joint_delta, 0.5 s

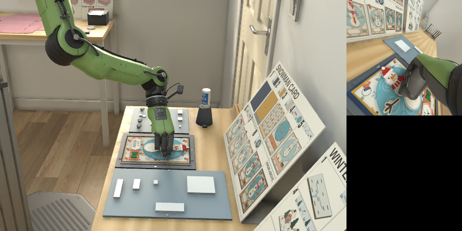R joints -12 35 75 -82 119, 248 -528 6, -2 -4 -100, -46 -89 4, 5, tips 18 32 107, 18 62 108, 6 43 74, -10 40 66. Torso joints 854. Base. Camera -396 -1329 645, 57 69 -45, 77 -63 2

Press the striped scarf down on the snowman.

R504500497500498499t500499499i500497498m500500498r500500499 B500500500
